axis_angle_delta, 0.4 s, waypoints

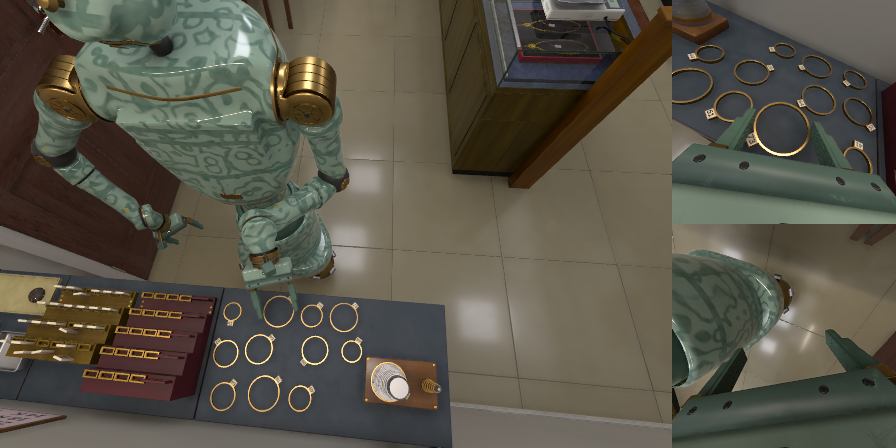R 127 -320 546, -10 23 -97, 48 -84 -25, 110. L 440 158 883, 78 20 -59, 25 -97 0, 76. Base. Camera 539 338 1650, -40 -6 -92, -6 100 -4

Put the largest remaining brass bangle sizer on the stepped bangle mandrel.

right position: 0.0 0.0 0.0
left position: 5.4 10.4 11.1; rotation: 0.09 -0.12 -0.99 2.5; gripper: 7.0
base: 0.0 0.0 0.0
